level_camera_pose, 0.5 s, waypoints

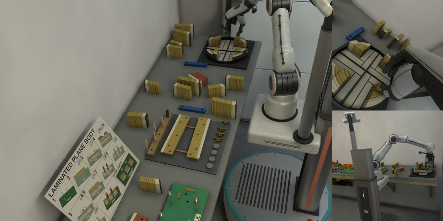R 304 1199 1957, 0 100 0, -97 0 26, 36, tips 21 38 177, 34 95 178, 9 95 178, -14 57 94, -30 56 84. Base. Camera 2164, -6 68 73, 100 9 0
R576800739500600500403500526036t500500500i500500500m500500500r500500500l500500500 B500500500

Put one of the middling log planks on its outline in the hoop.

R537796710500600500401500483036
